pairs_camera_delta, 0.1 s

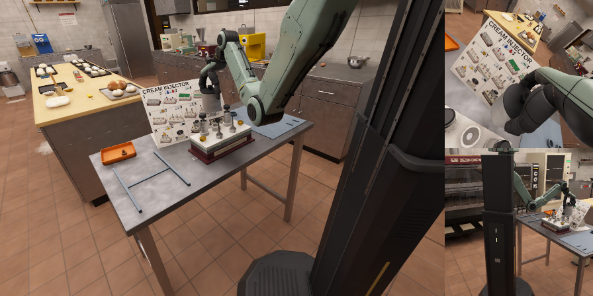R -55 -264 1008, 6 85 53, -63 -38 68, 85, tips 20 5 149, 30 109 150, 8 109 150, -13 51 67. Base. Camera 535, -6 -85 -53

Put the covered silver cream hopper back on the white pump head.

position x=-15 y=+19 z=-31 rotation rx=-0.1 ry=-0.2 rz=+0.1 grip=-15 thumb thumb_x=+1 thumb_y=+20 thumb_z=+0 index index_x=-1 index_y=-11 index_z=+0 middle middle_x=+0 middle_y=-10 middle_z=-1 ring ring_x=+0 ring_y=+0 ring_z=+0 | base forward=+0 left=+0 turn_left=+0.0
